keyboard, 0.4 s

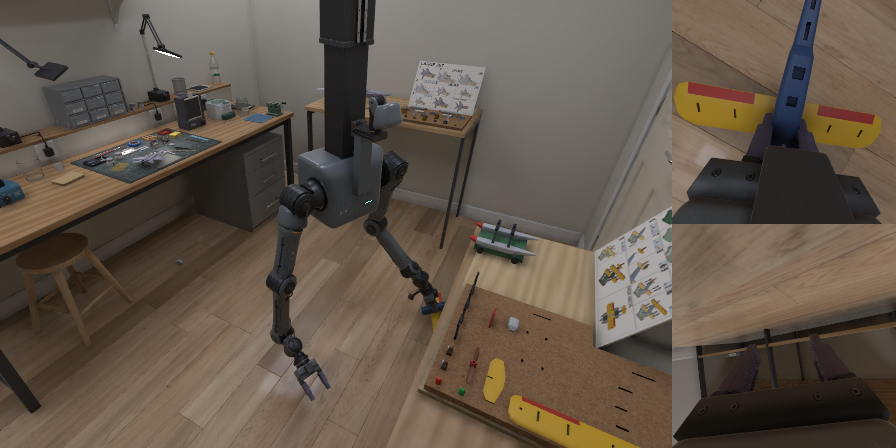R -50 1415 916, 56 47 -68, 77 0 64, 70. L 539 1439 1413, 48 88 -7, -13 -1 -99, 32. Base. Camera 1534, 1 55 84, 100 -1 0

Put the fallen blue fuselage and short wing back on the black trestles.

L> d2 r1 e1 l1 x10
